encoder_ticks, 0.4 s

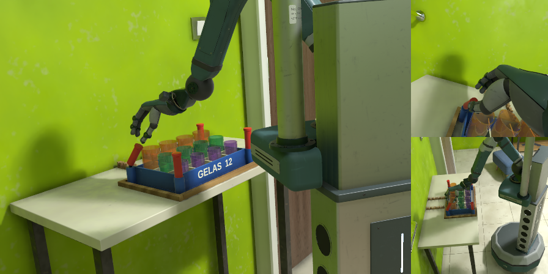R joints -49 25 129 -35 31, 408 440 152, 7 54 -84, 87 37 31, 34, tips 15 22 125, 21 72 125, 4 71 126. Torso joints 612. Base. Camera -848 504 411, 96 -19 -22, -22 -97 -8
1496,2332,3518,1645,2398,34,15,22,125,21,72,125,4,71,126,612,0,0,2048

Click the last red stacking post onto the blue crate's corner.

1500,2363,3572,1476,2482,34,15,22,124,22,72,126,4,71,125,612,0,0,2048
